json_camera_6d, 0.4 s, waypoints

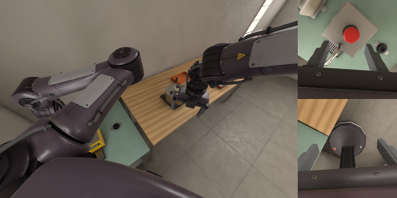R 172 55 468, 0 67 75, 94 25 -23, 110. L -397 153 515, -21 59 78, 37 -69 62, 66. Base. Camera 765, 0 -66 -75
{"right": {"position": [0.172, 0.055, 0.468], "rotation": [0.342, -0.701, 0.626, 0.940, 0.254, -0.229], "gripper": 0.110}, "left": {"position": [-0.397, 0.153, 0.515], "rotation": [-0.905, -0.419, 0.078, 0.373, -0.690, 0.621], "gripper": 0.066}, "base": [0.000, 0.000, 0.000]}

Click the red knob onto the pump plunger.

{"right": {"position": [0.172, 0.055, 0.468], "rotation": [0.342, -0.702, 0.625, 0.940, 0.255, -0.228], "gripper": 0.110}, "left": {"position": [-0.390, 0.150, 0.496], "rotation": [-0.905, -0.418, 0.078, 0.372, -0.689, 0.622], "gripper": 0.066}, "base": [0.000, 0.000, 0.000]}
